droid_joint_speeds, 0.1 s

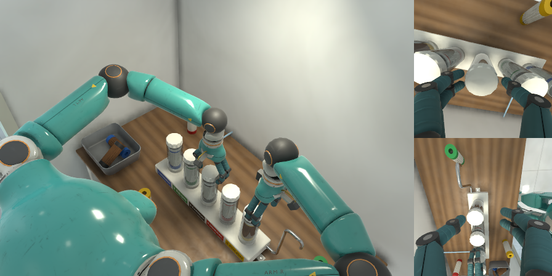R joints 107 85 -86 123 -72 83 70, 372 -259 302, 0 0 -100, -98 20 0, 61, tips 0 -40 146, 12 39 147, -12 38 147. L joints 104 29 -86 86 -83 80 165, 450 -28 205, 1 1 -100, 4 100 1, 66, tips 0 42 146, 12 -41 147, -12 -41 147. Torso joints 479. Base. Camera -143 -412 1128, 56 38 -73, 60 -80 4

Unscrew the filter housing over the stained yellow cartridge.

[0.00, 0.00, 0.00, 0.00, 0.00, 0.00, 0.00, 0.51, 0.000, 0.000, 0.000, 0.000, 0.000, 0.000, 0.000, 0.000, 0.000, 0.00, 0.00, 0.00, 0.00, 0.00, 0.00, 0.00, 0.50, 0.000, -0.040, 0.000, 0.000, 0.041, 0.000, 0.000, 0.042, 0.000, 0.000, 0.000, 0.000, 0.00]
